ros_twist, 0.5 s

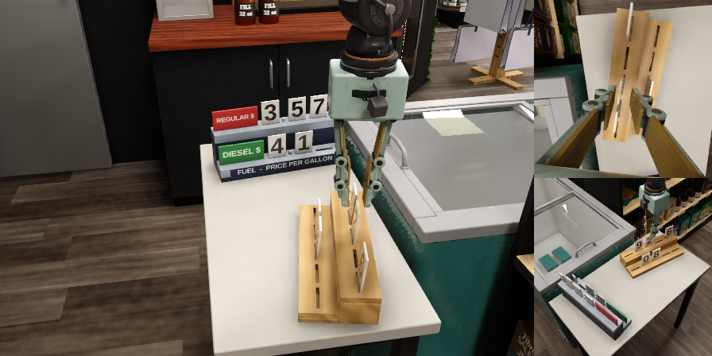R 918 86 169, 0 0 -100, -98 22 0, 28. Camera 646 -642 668, 12 84 -52, 99 -16 -2

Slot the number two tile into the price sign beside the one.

twist: {linear: {x: 0.006, y: -0.002, z: -0.038}, angular: {x: 0.00, y: 0.00, z: 0.01}}
gripper: {position: 0.028}
